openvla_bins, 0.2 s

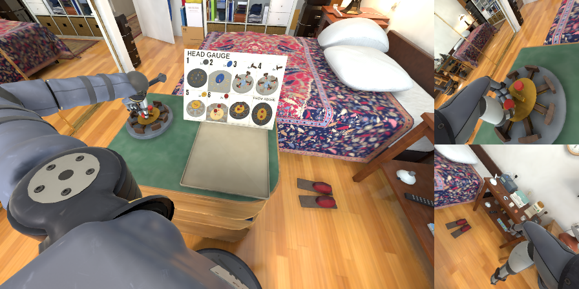R 476 39 303, 0 64 77, 97 -17 15, 96, tips 15 -12 123, 21 106 124, 4 106 125, -13 107 122, -28 104 102. L -322 -135 742, -1 64 76, 71 54 -45, 18, tips 16 -30 124, 24 -63 125, 7 -63 125, -10 -40 58, -21 -40 53. Base. Camera 552, 0 -64 -77

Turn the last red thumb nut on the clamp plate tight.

128 128 128 128 128 128 255 128 128 128 128 128 128 128 128 128 128 128 128 128 128 128 129 128 128 127 179 189 7 128 128 128 128 128 128 128 128 128 128 128 128 128 127 127 128 128 128
